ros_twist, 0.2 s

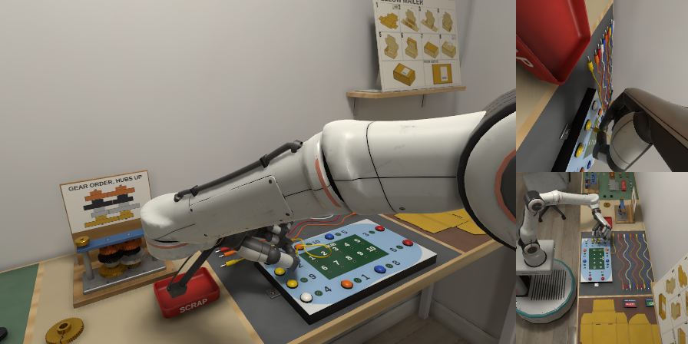R 543 -16 53, -36 -77 -52, 91 -42 -1, 0, tips 24 53 155, 26 77 157, 10 63 94, -14 59 84, -31 57 76. Base. Camera 91 312 419, 84 -45 -31, -48 -88 -3

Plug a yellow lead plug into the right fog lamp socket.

twist: {linear: {x: 0.009, y: 0.021, z: 0.000}, angular: {x: 0.07, y: -0.04, z: 0.00}}
gripper: {position: 0.000}
thumb: {thumb_x: 0.000, thumb_y: 0.000, thumb_z: 0.000}
index: {index_x: 0.000, index_y: 0.000, index_z: 0.000}
middle: {middle_x: 0.000, middle_y: 0.000, middle_z: 0.000}
ring: {ring_x: 0.000, ring_y: 0.000, ring_z: 0.000}
little: {little_x: 0.000, little_y: 0.000, little_z: 0.000}
cmd_vel: {linear: {x: 0.000, y: 0.000}, angular: {z: 0.00}}
